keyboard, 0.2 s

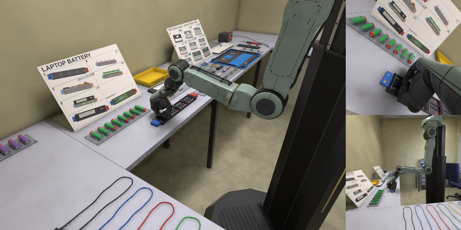R -56 561 872, 13 99 -6, -74 14 66, 0, tips 22 44 129, 25 66 131, 8 54 76, -13 51 67. Base. Camera 1334, -1 54 84, 100 2 0

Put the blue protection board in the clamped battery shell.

> a1 f2
